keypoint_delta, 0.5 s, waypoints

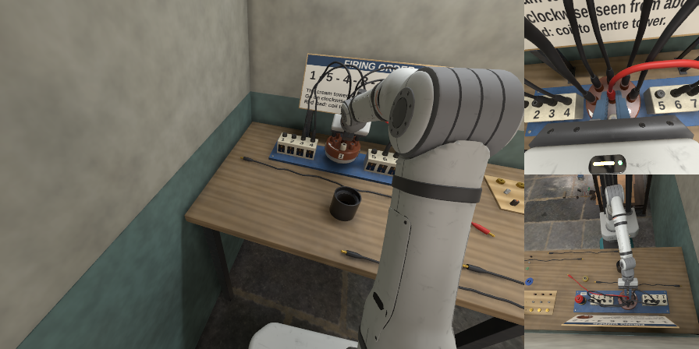R 303 461 705, 22 75 63, 95 0 -32, 13. Base. Camera 599, 0 68 73, 100 0 0

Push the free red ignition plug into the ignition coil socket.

R494485484485500504514500495 B500500500
